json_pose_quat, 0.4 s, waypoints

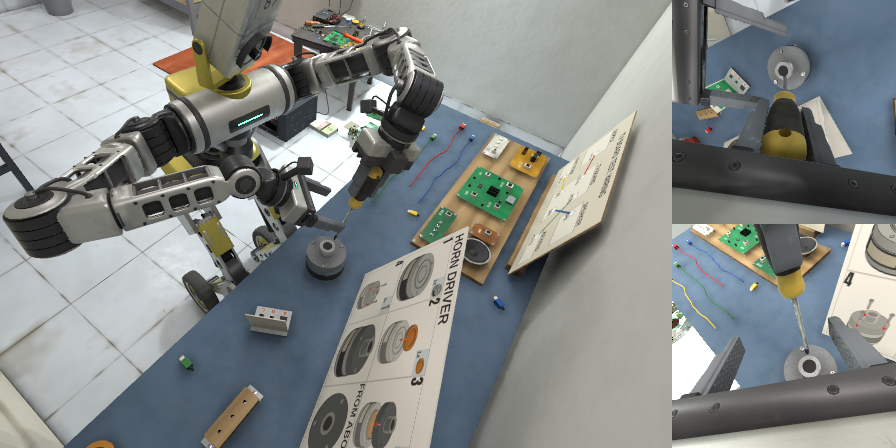R 422 -37 964, 41 71 -56, 87 -49 1, 92. L 464 4 1023, -12 -32 -94, 39 85 -34, 33. Base. Camera 749 -440 1538, -39 51 -77, 71 69 10
{"right": {"position": [0.422, -0.037, 0.964], "rotation": [0.231, -0.763, -0.446, -0.406], "gripper": 0.092}, "left": {"position": [0.464, 0.004, 1.023], "rotation": [0.024, -0.209, -0.963, 0.171], "gripper": 0.033}, "base": [0.000, 0.000, 0.000]}

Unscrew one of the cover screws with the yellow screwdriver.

{"right": {"position": [0.419, -0.051, 0.935], "rotation": [0.225, -0.772, -0.420, -0.421], "gripper": 0.099}, "left": {"position": [0.471, -0.014, 1.024], "rotation": [-0.023, -0.528, -0.841, 0.117], "gripper": 0.018}}
